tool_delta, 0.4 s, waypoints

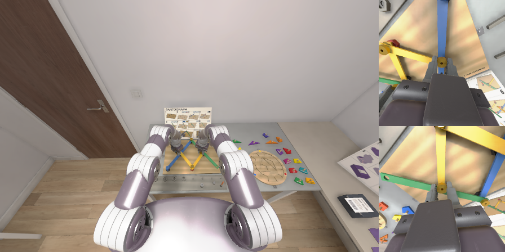R 94 885 521, -1 100 -1, -91 -1 42, 26. L -93 886 519, 0 100 0, -72 0 70, 24. Base. Camera 969, 0 74 67, 100 0 0

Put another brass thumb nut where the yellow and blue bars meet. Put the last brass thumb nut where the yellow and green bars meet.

R467492506500499465474 L470503505499499467476
